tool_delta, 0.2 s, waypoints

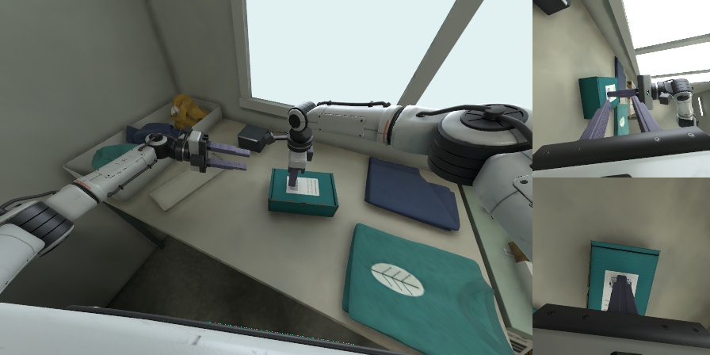R 93 490 409, 0 100 1, 12 -1 99, 0. L -71 398 426, 97 25 3, 25 -97 1, 50. Base. Head 7 49. Camera 576, 0 75 66, 100 0 0

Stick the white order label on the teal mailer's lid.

R499500507500500500500 L501498501500500500500 B500500500 E500499
